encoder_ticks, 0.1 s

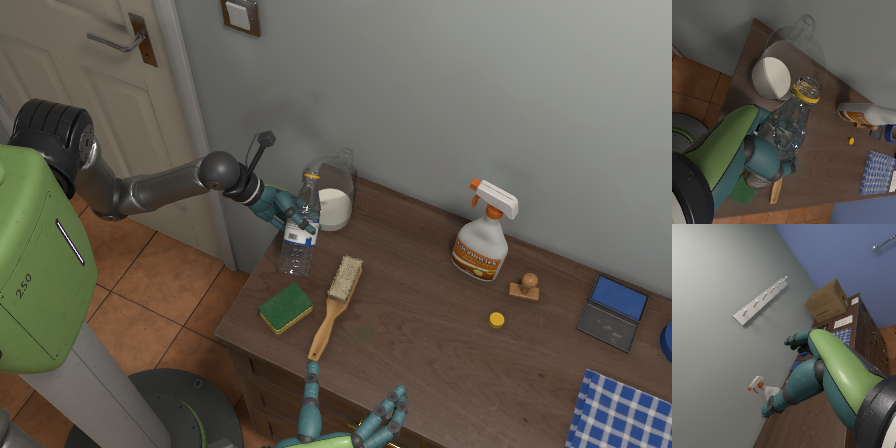R joints 35 13 2 115 55 -67 62, 587 -119 1249, 22 97 -14, 97 -20 12, 96, tips 15 -12 123, 21 106 124, 4 106 125, -13 107 122, -28 104 102. L joints -9 17 9 137 16 -86 134, 459 290 957, 82 -45 -34, -4 -65 76, 38, tips 16 -20 123, 20 -71 124, 4 -75 125, -13 -80 122, -29 -79 109. Camera 595 -401 2049, -7 54 -84, 99 14 1
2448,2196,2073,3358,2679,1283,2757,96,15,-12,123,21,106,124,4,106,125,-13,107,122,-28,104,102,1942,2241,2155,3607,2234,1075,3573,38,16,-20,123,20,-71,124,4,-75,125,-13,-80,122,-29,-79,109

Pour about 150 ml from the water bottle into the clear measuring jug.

2447,2197,2073,3358,2680,1282,2758,96,15,-12,123,21,106,124,4,106,125,-13,107,122,-28,104,102,1944,2242,2156,3608,2236,1069,3574,23,17,-44,118,20,-60,122,4,-68,123,-13,-77,121,-27,-76,109
